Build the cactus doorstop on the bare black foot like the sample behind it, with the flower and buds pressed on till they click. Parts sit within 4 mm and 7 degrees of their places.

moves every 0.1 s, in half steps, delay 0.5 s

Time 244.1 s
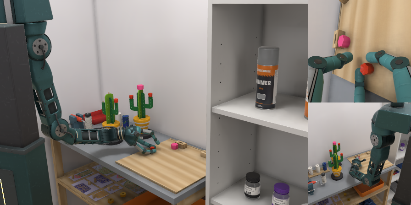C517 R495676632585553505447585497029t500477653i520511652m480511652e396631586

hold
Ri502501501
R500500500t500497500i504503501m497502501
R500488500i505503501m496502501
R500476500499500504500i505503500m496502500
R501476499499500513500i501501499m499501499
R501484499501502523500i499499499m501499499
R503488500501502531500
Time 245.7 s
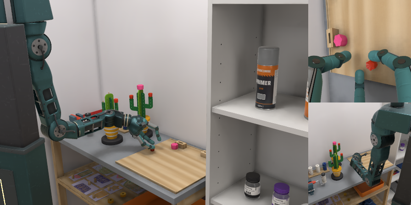C517 R495670632563578504422563498036t500474653i523513653m477513652e396631585

R499500501499502540500
R500504500499502540500
R500506500497502535500
R500506500498502526500
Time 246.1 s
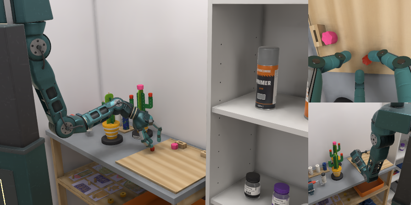C517 R494670632538593502407538498036t500474653i523513653m477513652e403630589

R500508500501502514500
R500506500500500506500
hold
hold
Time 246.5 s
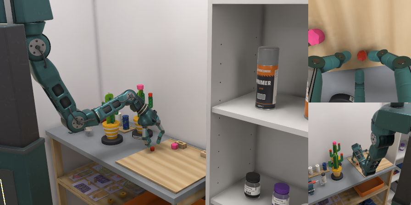C517 R493670632510600501400510499036t500474653i523513653m477513652e414626595

R500512500
R500524500
R500528500
R500524500
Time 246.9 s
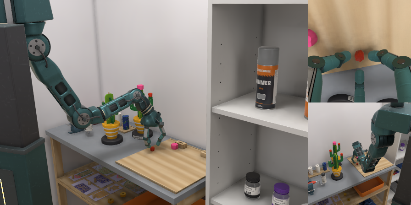C517 R493672632500600500400500499036t500474653i523513653m477513652e420624597

R500514500
hold
R500500500
hold
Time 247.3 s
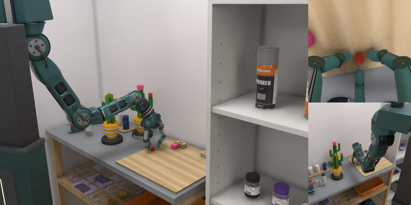C517 R493675632500600500400500499036t500474653i523513653m477513652e419624597

Rt500503500i497498500m502499500
Rt500506500i495497500m504498500
Rm504498500
Rt500506500i495497500m504497500
Rt500506500i495497500m504497500
Rt500506500i495497500m504497500
Rt500506500i495497500m504497500
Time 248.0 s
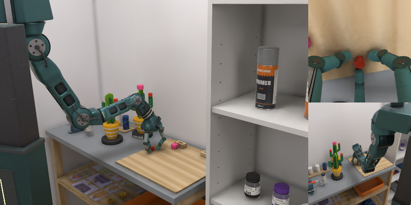C517 R493677632500600500400500499035t500474653i522513653m477513652e419624597

Rt500506500i495497500m505497500
Rt500505498i494496497m505497498
Rt500512493i484491490m515491491
Rt500519488i475486482m525486483
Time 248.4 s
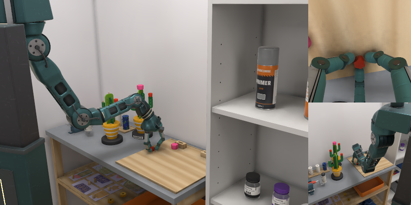C517 R493677632500600500400500499022t500482653i517510653m482511653e419624597

Rt500521487i474485480m527485481
Rt500520488i475486482
hold
hold
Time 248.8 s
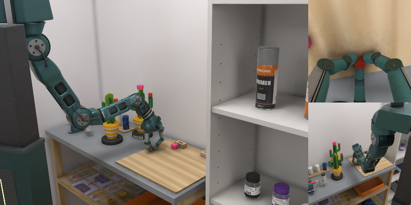C517 R493677632500600500400500499016t500486654i514508654m484509654e419624597

R500496500
R500486500e501486501
R500472500e501470501
R500458500e501458501
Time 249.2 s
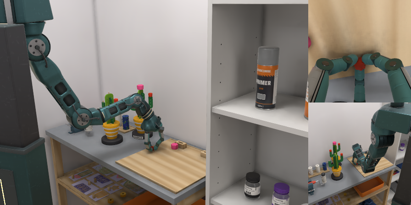C517 R493677632500600500400500499013t500487652i512507652m485509652e419624597

R500446500e501456501
R500448500e501456501
R500452500e501456501
R500458500e500456500
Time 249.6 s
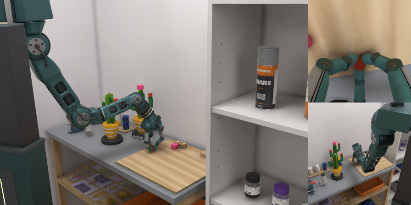C517 R493675632500600500400500499013t500487652i512507652m485509652e419623597

R500456500e501456501
R500456500e501456501
R500456500e501456501
R500458500e500456500
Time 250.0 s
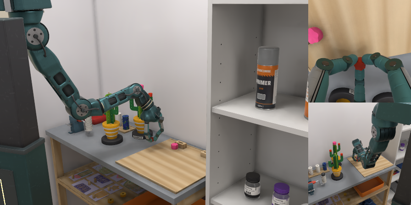C517 R493664632500600500400500499013t500487652i512507652m485509652e419614597

R500464500e500456500
R499474499e500460500
R499488499i476487483
hold
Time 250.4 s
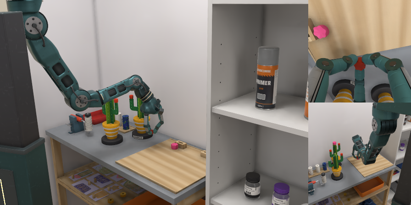C517 R493655632500600500400500499013t500487652i512507652m485509652e419605597

hold
hold
hold
R491484513i476487484m526484481
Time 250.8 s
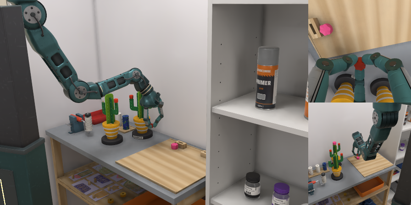C517 R493648632500600500400500499013t500487652i512507652m485509652e419595597

R480466530500496500500i476488484m526484481
R464452551501494499500i476488484m526484481
R450444566501494499500i476488483
R440442570501492499500i476488483
R439438572501492499500i476488483m526484481
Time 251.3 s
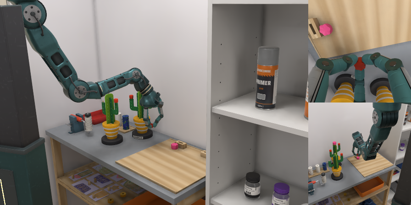C517 R493648632500600500400500499013t500487652i512507652m485509652e419595597

R436438569501492499500i476488483m526484481
R436440566503492500500i476488484
R433440563504490498500i476488484m526484481
R429440562504490498500i476488484m526484481
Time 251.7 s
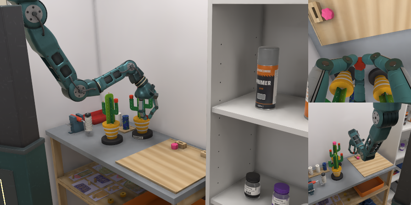C517 R486639642501600501400501496013t500487652i512507652m485509652e417595600

R423444560503490500500i476488484m526484481
R421446555503492500500i476488484m526484481
R416452553503492500500t499519488i476488484m526484481
R411462549504492501500t499519488i476488484m526484481
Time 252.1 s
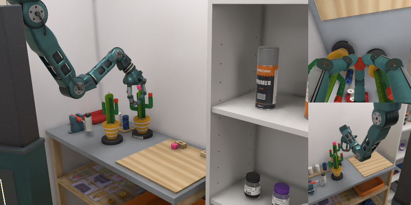C517 R472626656503600502401503490013t500487652i512507652m485509652e413594607

R412486539504492501500i476488484m526484481
R419514526503492500500t499519489i476488484m526484481
R438550514503492500500t499519489i476488484m526484481
R461576507501494501500t499519489i476488484m526484481
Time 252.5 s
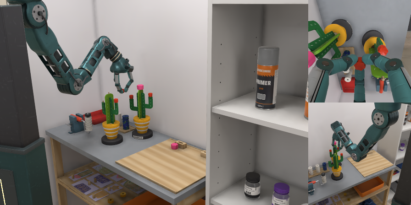C517 R456614669504600505402505483013t500487652i512507652m485509652e409592614

R480576501501496501500t499519489i476488484m526484481
R494556500501496501500t499519489i476488484m526484481
R500532500t499519489i476488484m526484481
Rt499519489i476488484m526484481
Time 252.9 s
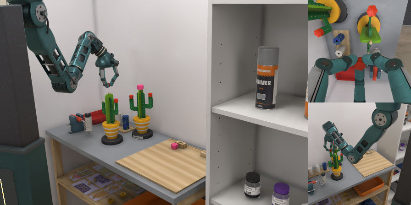C517 R438611677504600508403506477013t500487652i512507652m485509652e401592617

Rt499519489i476489484m526484481
Rt499519489i476489484m526484481
Rt499519489i476489484m526484481
Rt499519489i476489484m526484481
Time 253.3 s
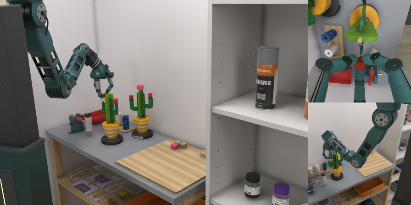C517 R432625678503600509404506474013t500487652i512507652m485509652e397596611

Rt499519489i476489484m526484480
R503498500t499519489i476489484m526484480
Rt499519489i476489484m526484480
Rt499519489i476489484m526484481
Rt499519489i476489484m526484481
Rt499519489i476489484m526484481
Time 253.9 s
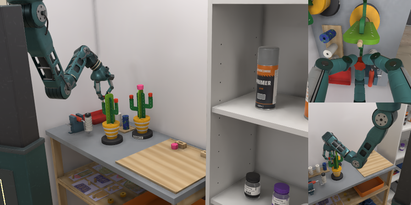C517 R432626678503600509404505474013t500487652i512507652m485509652e397596610

R499504499t499519489i476489484m526484481
R497508500499500499500t499519489i476489484m526484481
R497510500t499519489i476489484m526484481
R499510501499500499500t499519489i476489484m526483481
R500512500t499519489i476489484m526483481
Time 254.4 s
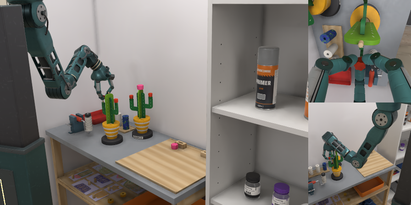C517 R433626678503600509404505474013t500487652i512507652m485509652e397596610

R500510500t499519489i476489484m526483481
Rt499519489i476489484m526483481
Rt499519489i476489484m526484481
R501504499t499519489i476489484m525484481
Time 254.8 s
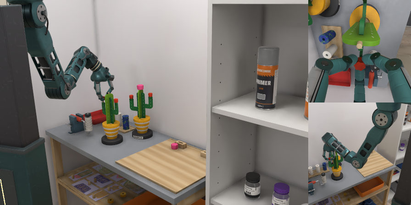C517 R432628678504600509404506474013t500487652i512507652m485509652e397596610

Rt499519489i476489484m525484481
Rt499519489i476489484m525484481
R500500500t499519489i476489484m525484482
R500498500t499519489i476489484m525484482
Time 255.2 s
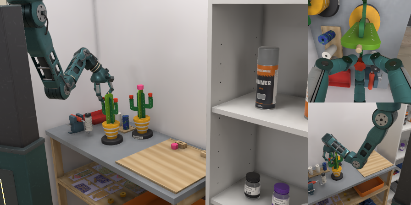C517 R432629678504600508404506473012t500487652i512507652m485508651e397596610

R499496501t499519489i476489484m525484482
R499496501t499519489i476489484m525484482
R499496501t499519489i476489484m525484482
Rt499519489i476489484m525484482
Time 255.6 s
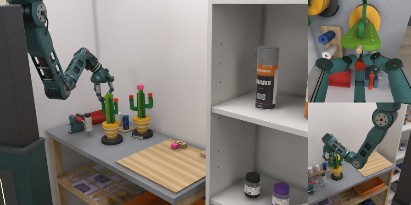C517 R432629678504600509404506473012t500487652i512507652m485508651e397596609

Rt499519489i476489484m525484482
Rt499519489i476489484m525484482
Rt499517491i479491487m522485485
Rt499514493i483493490m518487488
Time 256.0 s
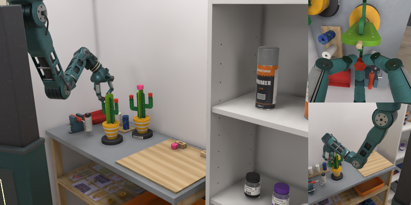C517 R432629679504600508404506474012t500487652i512507652m485508651e397596610

R501502501t499511495i486495493m516489491
R500504500t499510495i488496494m514490492
R500504500t499509495i489497495m513491493
R500506500t499509496i490497496m512491493
R500506500t499508496i491497496m511492494
R500506500t499508496i491498496m511492494
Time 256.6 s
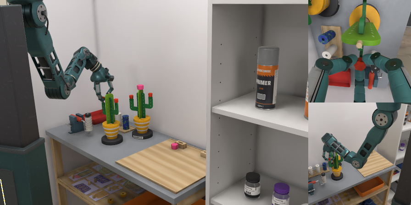C517 R432628679504600508404506473013t500487652i512507652m485508651e397596610

R500504500t499506498i494499498m508493496
Rt499505497i495499498m507494496
Rt499505498i495499498m507494496
Ri495499498m507494496
